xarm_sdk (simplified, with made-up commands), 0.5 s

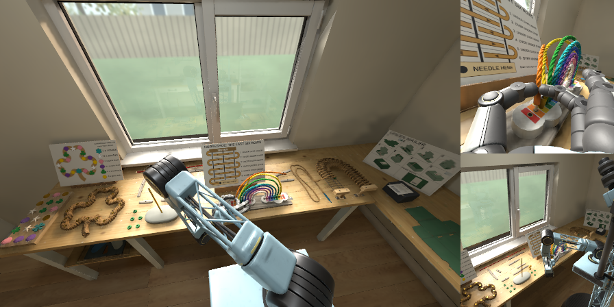R 561 55 77, 60 -79 12, -80 -58 14, 0, tips 0 -10 161, 30 95 176, 0 13 162, -30 94 176. Base. Camera 23 188 905, 75 -14 -65, -19 -98 0
arm.set_servo_cartesian([560.7, 55.4, 77.1, 50.7, -79.4, 75.8])
arm.set_gripper_position(1)
arm.move_thumb(0.0, -10.5, 161.3)
arm.move_index(30.3, 94.6, 176.5)
arm.move_middle(0.0, 13.1, 162.0)
arm.move_ring(-30.3, 94.4, 176.2)
base.move(0.0, 0.0, 0.0)

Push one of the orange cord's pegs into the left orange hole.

arm.set_servo_cartesian([554.5, 60.6, 73.2, 51.3, -79.8, 75.0])
arm.set_gripper_position(0)
arm.move_thumb(0.0, 10.1, 145.7)
arm.move_index(30.3, 94.5, 176.6)
arm.move_middle(0.0, -13.7, 142.4)
arm.move_ring(-30.3, 93.6, 175.8)
